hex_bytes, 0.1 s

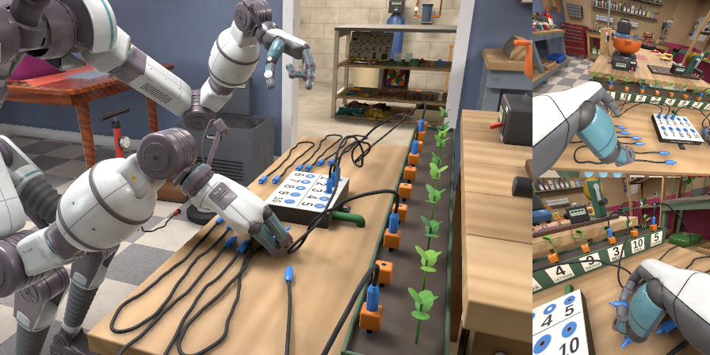R 24 409 731, 57 77 29, 46 0 -89, 0, tips 25 41 133, 28 68 135, 9 53 88. L 61 212 1206, -7 77 -64, -99 0 11, 50, tips 21 -10 153, 22 -106 155, 9 -54 92. Base. Camera 409, 0 37 93, 100 0 0

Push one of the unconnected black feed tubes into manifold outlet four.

8157FE7D68047FA803FFF8008008008008008008008017F3800800800800800800951800800800800800800800800800800800800
